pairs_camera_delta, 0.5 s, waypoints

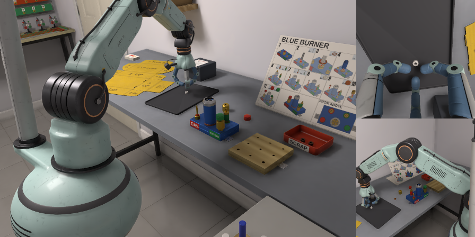R 38 -143 1358, 8 89 45, -9 -45 89, 23, tips 0 -19 133, 16 10 133, -17 10 132. Base. Camera 1404, -9 -88 -46

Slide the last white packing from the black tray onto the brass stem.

position x=+0 y=+30 z=+14 rotation rx=+0.2 ry=-0.1 rz=+0.0 grip=-1 thumb thumb_x=+0 thumb_y=+0 thumb_z=+0 index index_x=+0 index_y=+0 index_z=+0 middle middle_x=+0 middle_y=+0 middle_z=+0 | base forward=+0 left=+0 turn_left=+0.0
